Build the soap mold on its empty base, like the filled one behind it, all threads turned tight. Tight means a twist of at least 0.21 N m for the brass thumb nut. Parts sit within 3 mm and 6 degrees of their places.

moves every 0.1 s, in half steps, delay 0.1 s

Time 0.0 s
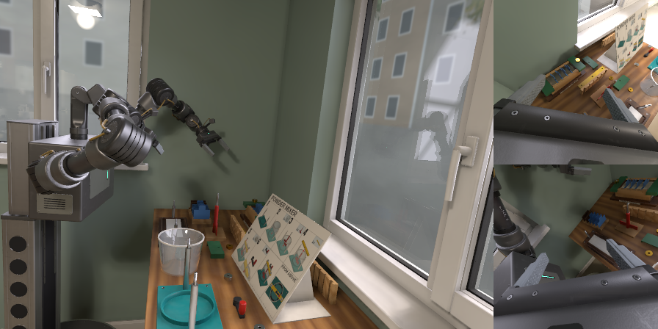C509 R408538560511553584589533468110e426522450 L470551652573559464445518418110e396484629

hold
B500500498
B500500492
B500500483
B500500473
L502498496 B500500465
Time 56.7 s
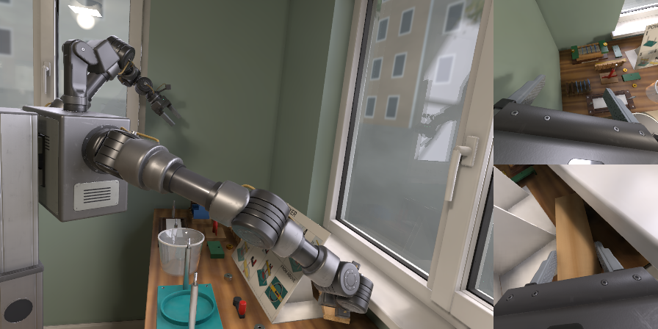C509 R578631469504564576599506489069e513550414 L415514648566572519490534406110e370454574

R499486443495504507500 L538440538543524556460
R497486437497504507500 L536432542549520558460
R496484435497502507500 L533422545555514559500
R494484434494502508500 L531416549559510561460
R495480430493502510500 L529420548559506559460
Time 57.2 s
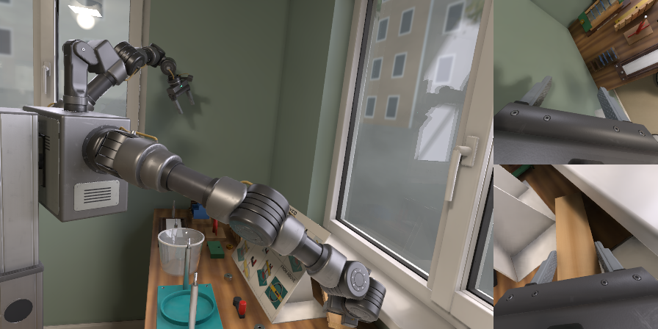C509 R577627453502568573598512486069e511546408 L425496658530584545451554431073e382460572

R491480431494500513500 L522428545556502553472
R482476431495498515500 L517442536546500544500
R476468444496494518500 L512452527539498537500
R479448482505492519500 L508456527536496533500
R491430526515492515500 L508458527537494536500
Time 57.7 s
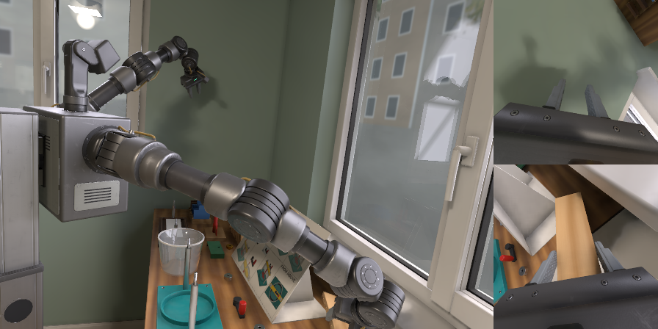C509 R573621437491571570596525487069e511543406 L430480667498564577428552455038e393469571

R507418549522496510500 L512456533543490547500e536550518
R521412551524500504500 L515452535551488557500e526560540
R527410549527504503500 L517456531554484565500e521568551
R528406547528506501500 L518464523553480569500e522574545
R525404548526506500500 L522474514551478568500e526578535
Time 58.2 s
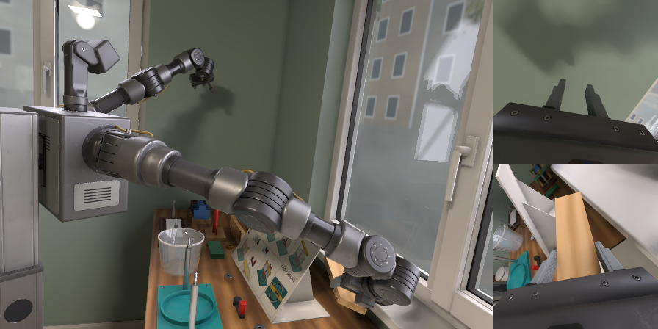C509 R577600448486555583594533494069e513540409 L434469675469518593411530464038e400484580

R522404549526506500500 L525484507550476565500e535586520
R516406553524506500500 L531496498548476565500e537592514
R509410554521504503500 L535504489546476564500e530592515
R496412559518502504500 L540512478545476561500e523596517
R480420566515498506500 L542520473547476558500e517604521
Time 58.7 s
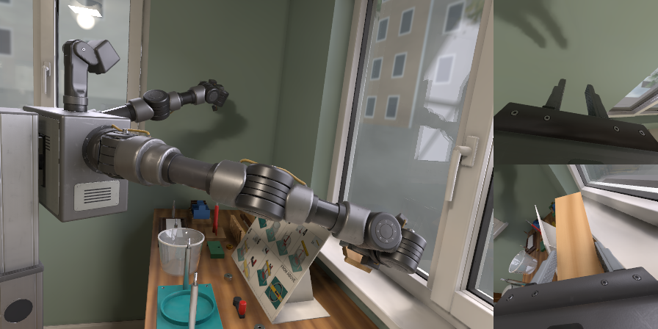C509 R582576461490537592594535496069e513533408 L443467674457458580413495451038e408506584

R463430569509496508500 L545530467547478553500e510608522
R452442571502492510500 L545536461548482549500e498598525
R439454569497490512500 L546542455551486548500e488586527
R432464566494488513500 L546546450552490547500e485584529
R426474564492486514500 L541546446551498544500
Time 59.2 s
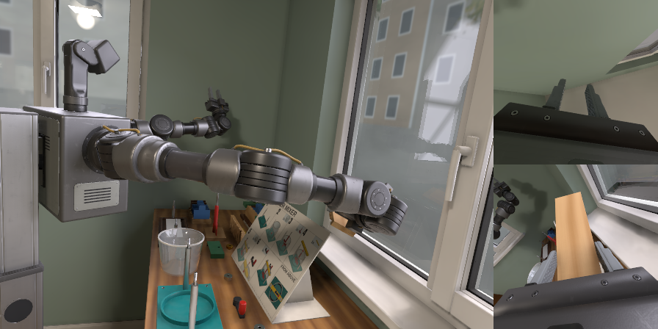C509 R571561480482533593590543502069e511525403 L455476664476414546427484433038e407530590

R422482564489484515500 L539548441553504543500
R418488562489482515500 L535546435557512545500
R414494561486480516500 L529548430558518547500
R412502557486480518500 L523552418560524552500
R411506555483480519500 L520552408562530558500
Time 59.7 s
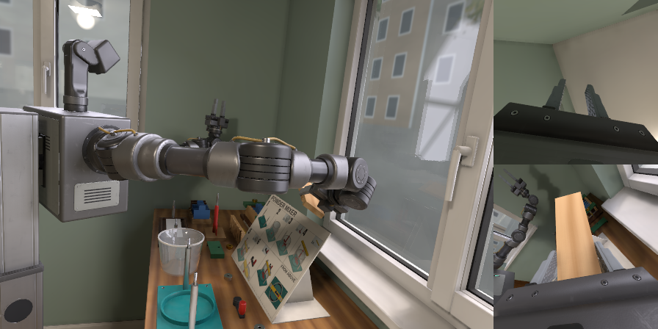C509 R551558496464539585583555510069e512521407 L465489646515401500427489433038e395556599

R410514550483480519500 L515558400560532563500
R411518549483478519500 L510564393557530569500
R411524544483480519500 L504576386557524571500
R413526545483480519500 L498586385558520571500
R413526545484482517500 L493594386557512569500
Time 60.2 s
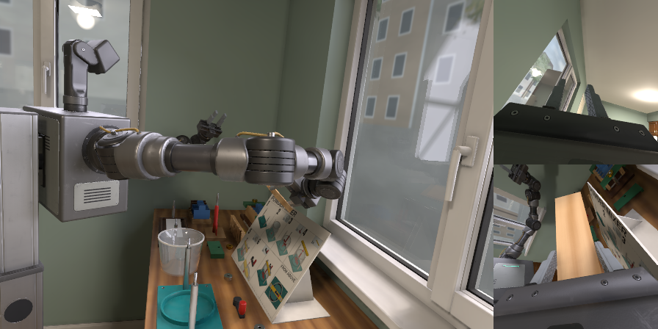C509 R528563509443544569570570514069e515520416 L469506619557437447421475444038e368559617

R415526546485482515500 L489598390560506563500
R417526545486484511500 L487604396560502552500e441438535
R418526547484486511500 L484604401563500545500e461440524
R417526549484488511500 L481606402567500536500e474448515
R417526549485488509500e510506557 L477600407569500526500e486452511
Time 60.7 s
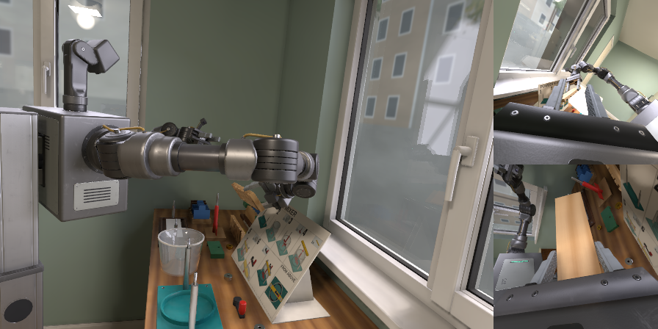C509 R505571522428545553559580512069e519522428 L466533592571504429433472432038e354545625

R417524549487488510500e509506560 L473598407574502515500
R418522552486490507500 L469594410577506508500
R419524550486490507500 L464584417574510500500
R424522550486490507500 L463572425569512493500
R433520543488492508500 L465556441559514491500
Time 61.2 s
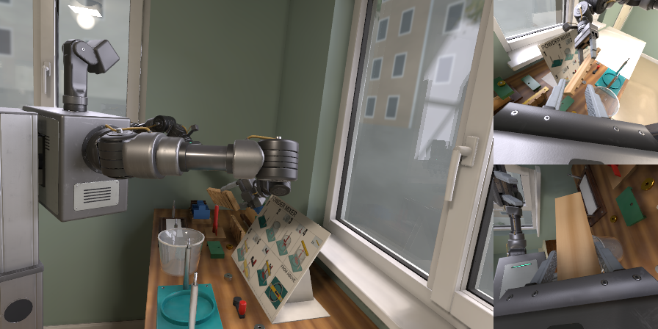C509 R484577535420546539552585506069e521525446 L458557569567551446431514429038e355536626

R443514536490494507500 L467542455547514492500
R461510524494496504500 L474528469531510494500
R477506514 L483516479519506495500
R488502508499498502500 L490508489510504498500
L495504496504502500500
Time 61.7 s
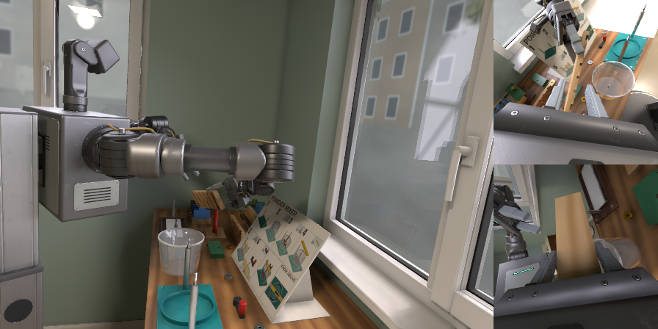C509 R473581543417545532549587502069e521527455 L451566560566562459428540444038e357533626

L498502499
hold
R498498499
R498498499500500500500
hold
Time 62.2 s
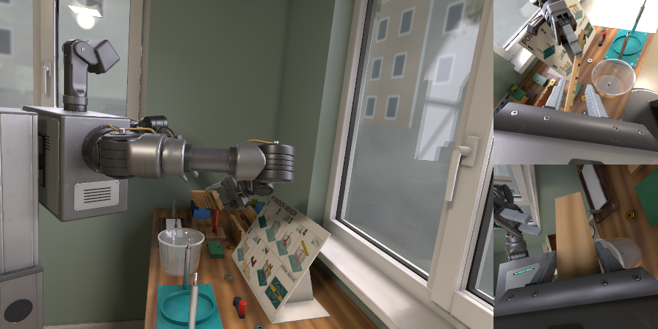C509 R473581543417545532548588502069e521527455 L451566560566563459427541445038e357533625

hold
L513512490
L527526483
L537534479
L541538476501498498500
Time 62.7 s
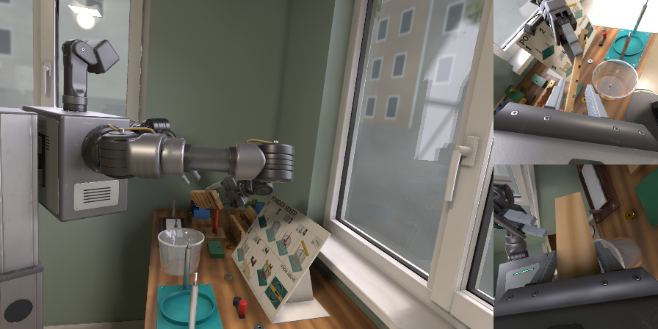C509 R473581543417545532548588502069e521527455 L456571557566563459427540445038e362536624

L541538476
L538536477
L533532479
L528526482
L519518486
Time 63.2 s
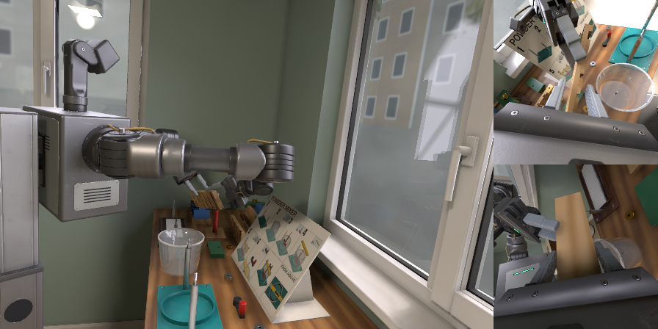C509 R473581543417545532548588502069e521527455 L465580552567563460428541444038e372544619

L512512492
L506506496
L501502498
hold
L498500499500500500462
hold
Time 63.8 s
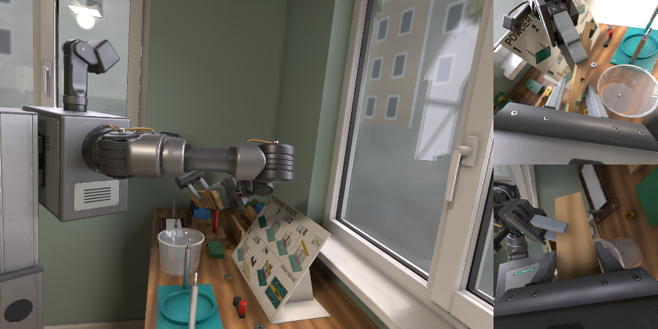C509 R473581543417545532548588502069e521527455 L467581550567563460428541444038e373545618

hold
hold
hold
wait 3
R500500500500500500516
hold
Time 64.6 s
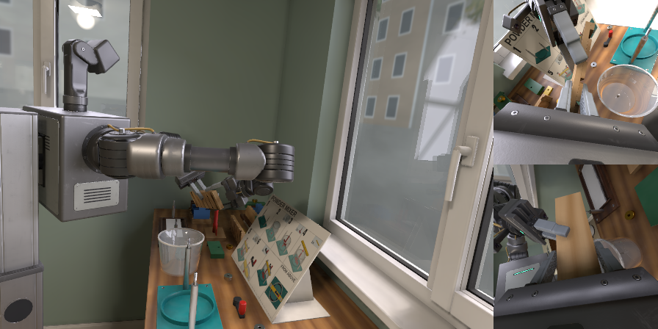C509 R473581543417545532548588502069e521527455 L467582550567563460428541444016e373545618

hold
L500498500
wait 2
R503498499
R508494497
R518488493
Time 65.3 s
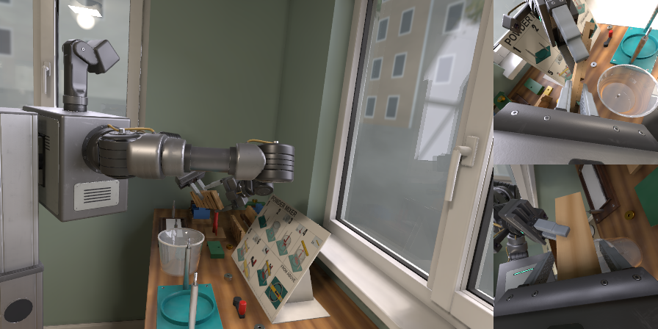C509 R473580543417545532548588502085e521527455 L467582550567563460428541444016e373545618

R529482489
R539478485
R545476482
R545476482
R539478486
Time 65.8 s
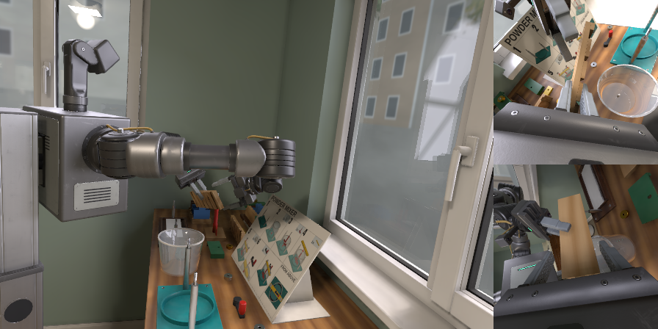C509 R483575539417545532548588502085e521523452 L467582550567563460428541444016e373545618

R529482489
R518488493
R511494496
hold
hold
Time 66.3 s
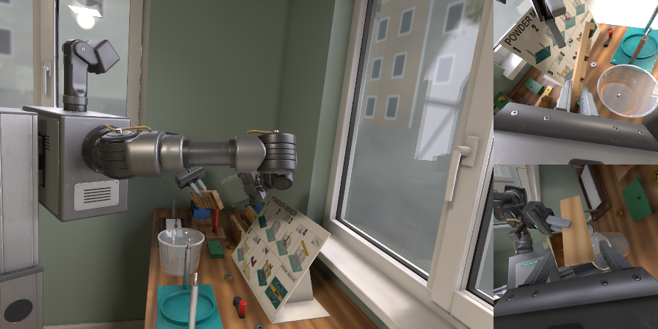C509 R488572537417545532548588502085e521520451 L467582550567563460428541444016e373545618

hold
L488496512496492509500
L474498524491480520500
L464506537485468529500
L457518543482460536500
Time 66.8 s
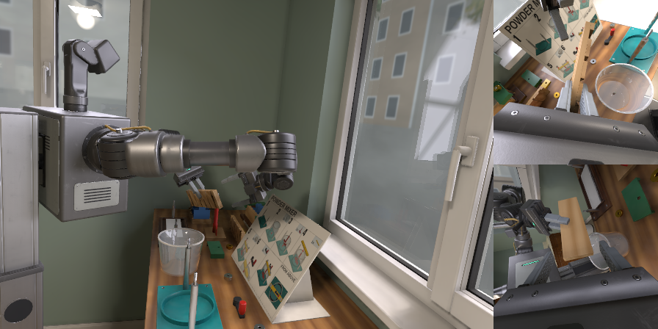C509 R488572537417545532548588502085e521520451 L463582555564569464431529433016e372541619

L457526544483454538500
L457528543483448538500
L459528539484446537500
L461526540487444536500
L462526538489442535500e512454499
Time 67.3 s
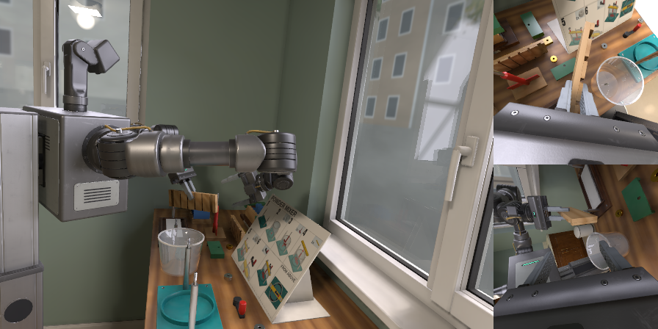C509 R488572537417545532548588502085e521520451 L452589566551584480465499406016e371535620

Re500502500 L462526536491440531500e513442495
L464524537492438527500e515434491
L465524535493438525500e516436489
L465524535496436524500e519444486
L463524534499434522500e523444482
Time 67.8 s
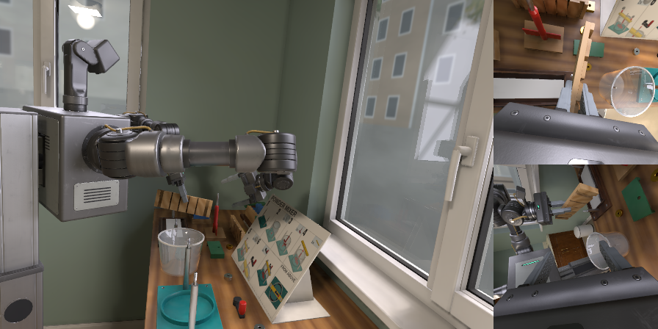C509 R488572537417545532548588502085e521520451 L443596575535594498521490403016e375520618

L463524534501434518500e526444476
L466522533504436515500e529450473
L465522535505434513500e533456469
L465522535508432512500e535468470
L462524536509432508500e536472468
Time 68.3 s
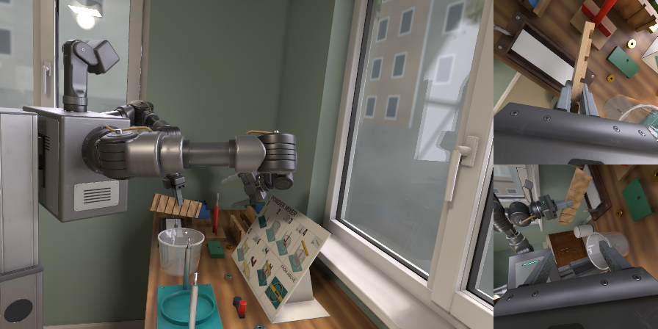C509 R488572537417545532548588502085e521520451 L434602585517597517573499432016e383509611

R500500500 L462526536513434506500e535482470
L462526536516434503500e536482468
L462528536517434501500e538498468
L462530538520436498500e537504470
L459534539521436496500e540514467
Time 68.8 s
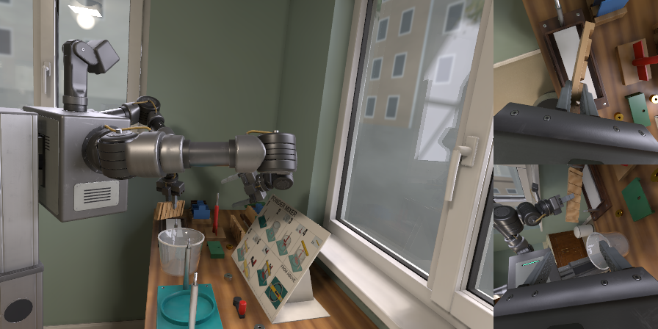C509 R488572537417545532548588502085e521520451 L424610595500593536599506485016e392507603

L462536538522442494500e535524474
L466538533523450493500
L474536524518464495500
L483530514511478496500
L493516506
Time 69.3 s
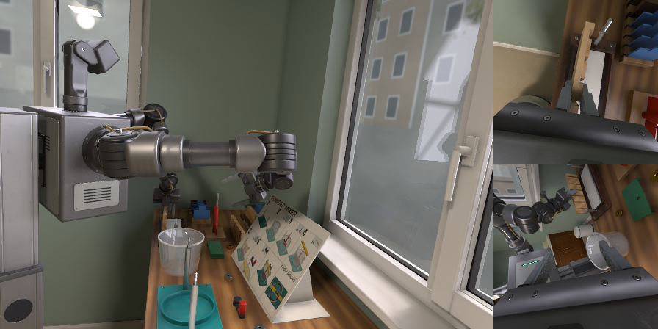C509 R489572537417545532548588502085e521520451 L417619602487586549597500525016e399515599

L497508501
L500502500500500500500
hold
hold
hold
hold
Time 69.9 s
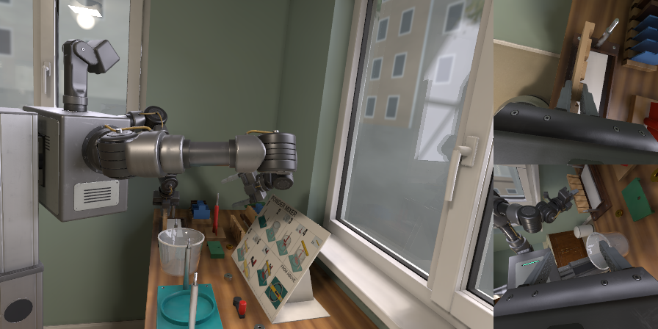C509 R488572537417545532548588502085e521520451 L416621602487586549597500526016e399516599

hold
L498498499
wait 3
L499498497498500499500
L500498496496500498500
L501498494495500498500
L501500494492500499500
L500502496492500499500
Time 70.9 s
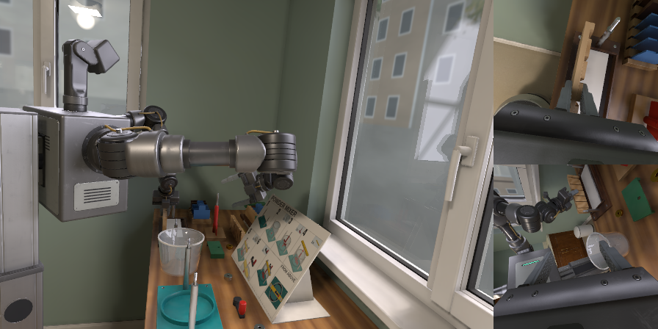C509 R488572537417545532548588502085e521520451 L416621602488588546597500526016e397516601

L499506497496500498500
L499510497
L501512498
L499510502
L497506507
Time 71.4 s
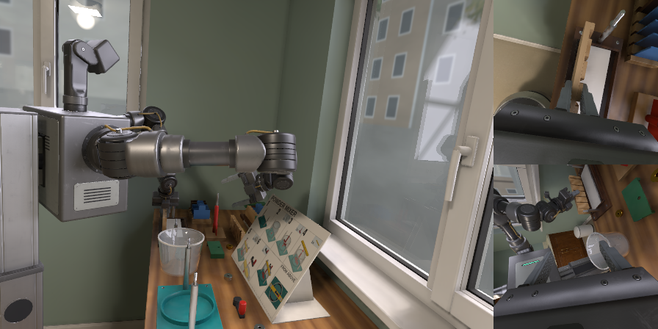C509 R489572537417545532548588502085e521520451 L416623601489589544597499525016e397518601

L495504507502498501500
L497506501505500502500
L499506497507500503500
L500506496
L499506497504500502500
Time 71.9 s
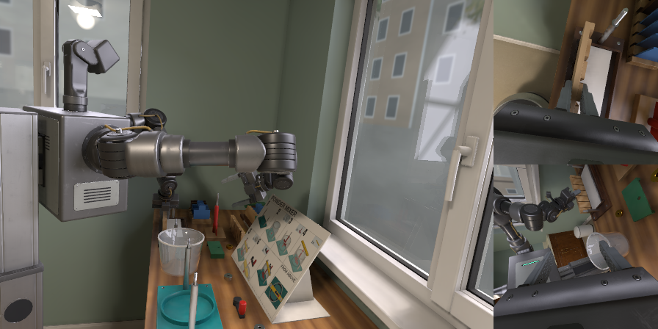C509 R489572537417545532548588502085e521520451 L416625602488587547597499526016e399520600

L499506497504500502500
L499506497
L499506497
hold
L498504499
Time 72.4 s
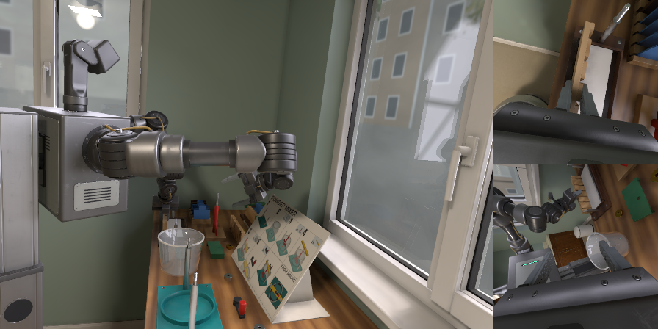C509 R489572537417545532548588502085e521520451 L416626601487586549597499526016e400521599

hold
hold
L500500500500500500500
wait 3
L500500500500500500510
L500500500500500500509
hold
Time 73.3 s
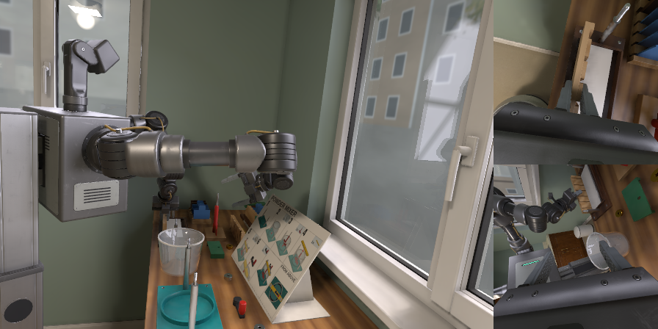C509 R488572537417545532548588502085e521520451 L416626601487586549597499526018e400521598

hold
hold
L500492496
L502478486e507474488
L504462480500502500500e516454472
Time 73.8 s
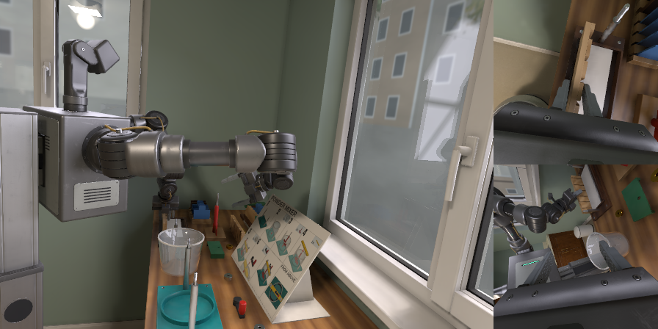C509 R488572537417545532548588502085e521520451 L417624600488586549597499526025e401519597

L504448480500504500540e512442473
L496436505503510499540
L483428543504518495540
L471420572506526492540
L463412584506530492540
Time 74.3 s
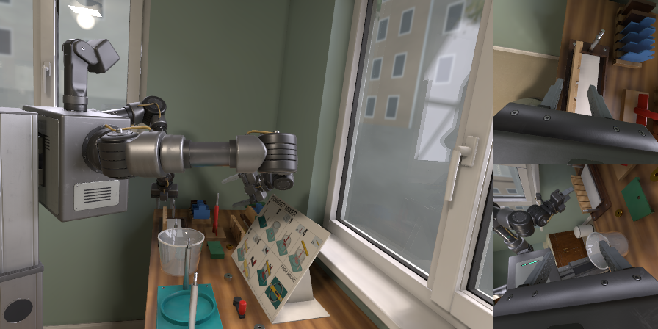C509 R489572537416545532548588502085e521520451 L415607606497585552599496513062e393502600

L457408577508530492528
L454400570510530493500e378418540
L451396557512530492500e369420530
L450394550514528493500e359430523
L447392547514528493500e344440517
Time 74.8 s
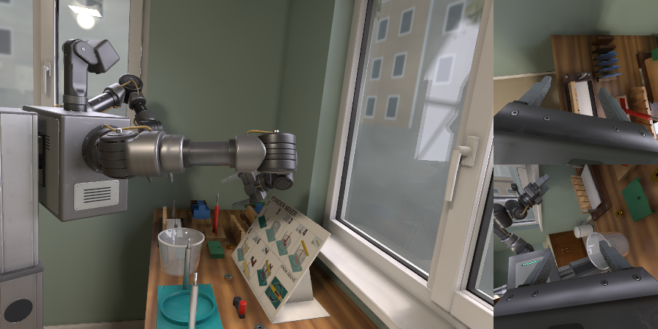C509 R489572537416545532548588502085e521520451 L403581623517580558598489486090e360482611

L446394544513528495500
L447400542515526496500
L448416539515522496500
L458452532511516496500
L471492522505508498500
